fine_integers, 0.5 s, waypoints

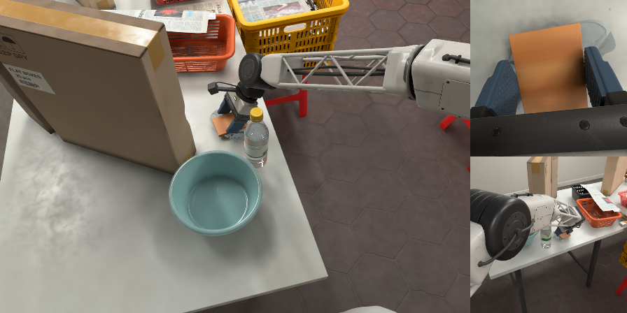R 1199 -173 781, 35 42 -84, 76 -65 0, 69. Camera 831 368 1597, 30 -45 -84, -87 -49 -4
119888,-17342,78107,-25399,-11804,-7575,6861

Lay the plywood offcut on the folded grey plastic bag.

119886,-17395,77107,-25407,-11791,-7566,5861
